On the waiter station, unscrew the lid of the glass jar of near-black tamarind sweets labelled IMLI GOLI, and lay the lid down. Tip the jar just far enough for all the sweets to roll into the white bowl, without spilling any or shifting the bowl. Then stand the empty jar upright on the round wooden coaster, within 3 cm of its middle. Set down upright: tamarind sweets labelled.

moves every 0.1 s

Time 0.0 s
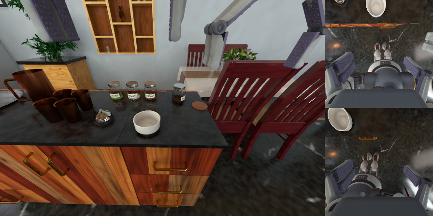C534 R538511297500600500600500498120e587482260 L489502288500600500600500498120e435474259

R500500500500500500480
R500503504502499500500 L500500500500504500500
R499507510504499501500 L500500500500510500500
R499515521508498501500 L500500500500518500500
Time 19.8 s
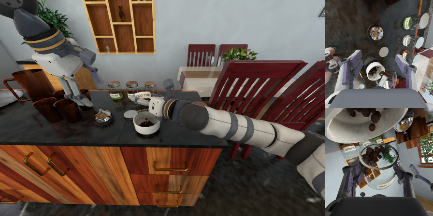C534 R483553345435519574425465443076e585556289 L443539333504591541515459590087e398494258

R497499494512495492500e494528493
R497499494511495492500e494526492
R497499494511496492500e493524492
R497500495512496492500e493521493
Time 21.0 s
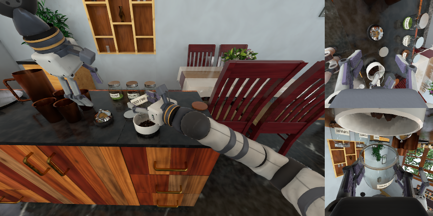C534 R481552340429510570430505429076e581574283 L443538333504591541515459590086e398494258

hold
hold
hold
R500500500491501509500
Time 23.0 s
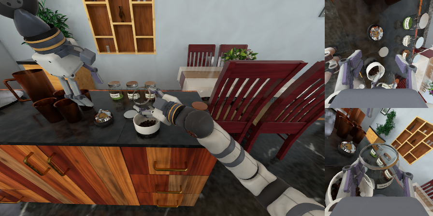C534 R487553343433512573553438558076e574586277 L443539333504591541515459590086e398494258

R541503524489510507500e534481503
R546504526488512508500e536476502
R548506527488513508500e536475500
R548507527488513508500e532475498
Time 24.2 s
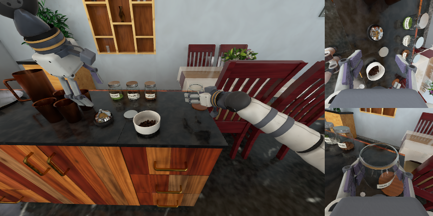C534 R543565376468535588592490538076e604560275 L443539333504591541515459590087e398494258

R539516521490510506500
R526515514494507504500
R512515506497504502500
R503513502
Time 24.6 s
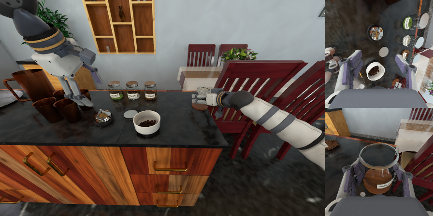C534 R555572382475542587596500528076e605559275 L443538333504591541515459590087e398494258

R500509500
R499505500
hold
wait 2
R500500499500500500523
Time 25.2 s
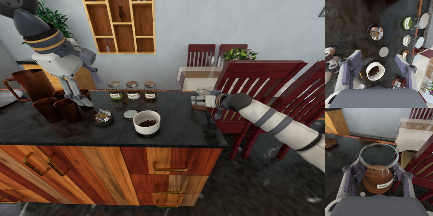C534 R555574382475542587596500528076e604560275 L443538333504591541515459590087e398494258

hold
hold
hold
hold
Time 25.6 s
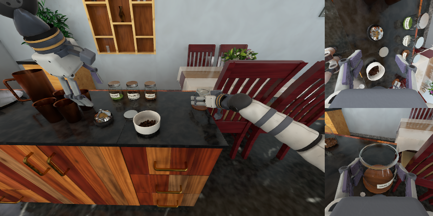C534 R555574382475542587596500528096e604560275 L443538333504591541515459590087e398494258

hold
R501497499
R501491496
R502482490
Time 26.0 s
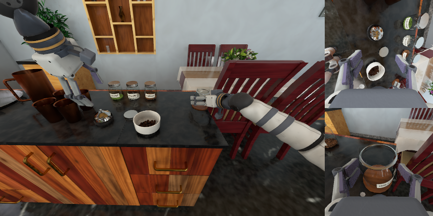C534 R555573382475542587596500528100e605559275 L443539333504591541515459590086e398494258

R504471484
R506463480
R507458478
R507458477
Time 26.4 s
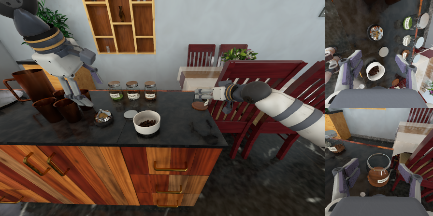C534 R557560375475542587596500528100e611553271 L443538333504591541515459590087e398494258

R506460478
R505467482
R503476488
R502487493499500500500
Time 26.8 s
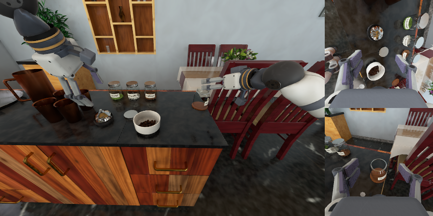C534 R560545366475542587596500528100e615546268 L443539333504591541515459590087e398494258

R500495497
hold
hold
hold
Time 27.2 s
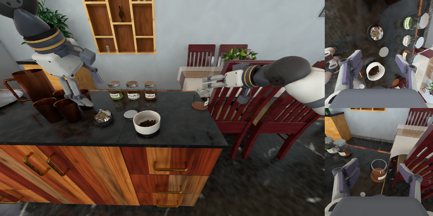C534 R560543365475543587596500528100e615545268 L443538333504591541515459590087e398494258

hold
hold
hold
hold
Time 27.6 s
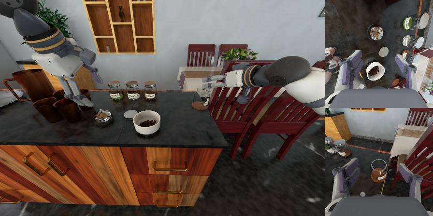C534 R560543365475543587596500528100e615545268 L443538333504591541515459590087e398494258

hold
hold
hold
hold
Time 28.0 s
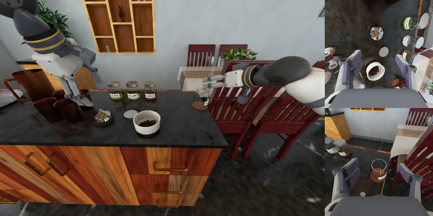C534 R560543365475543587596500528100e615545268 L443538333504591541515459590087e398494258

hold
hold
hold
hold
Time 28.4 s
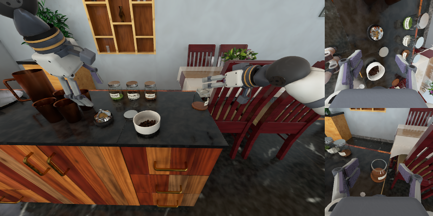C534 R560543365475543587596500528100e615545268 L443538333504591541515459590087e398494258

done
